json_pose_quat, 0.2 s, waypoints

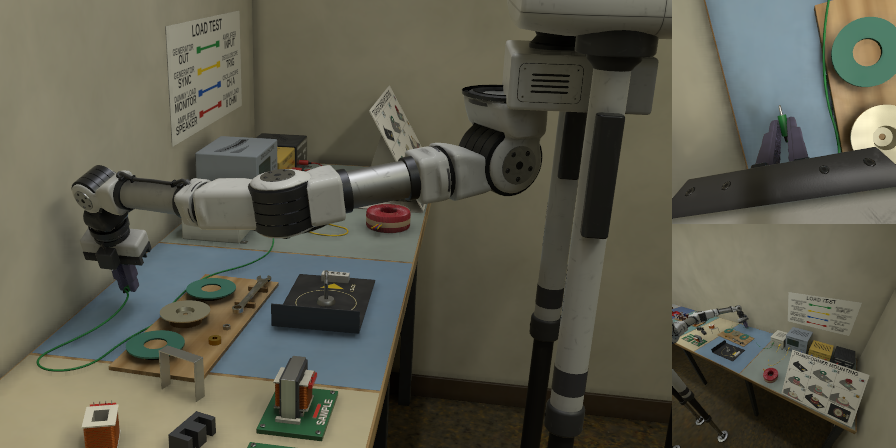R 901 -28 50, -2 -37 -93, -100 6 0, 11. Base. Camera 308 1250 640, 15 -93 -33, -99 -16 1
{"arm": {"position": [0.901, -0.028, 0.050], "rotation": [0.136, 0.673, -0.715, 0.130], "gripper": 0.011}, "base": [0.000, 0.000, 0.000]}

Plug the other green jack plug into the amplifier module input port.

{"arm": {"position": [0.893, -0.064, 0.093], "rotation": [0.138, 0.673, -0.715, 0.129], "gripper": 0.000}}
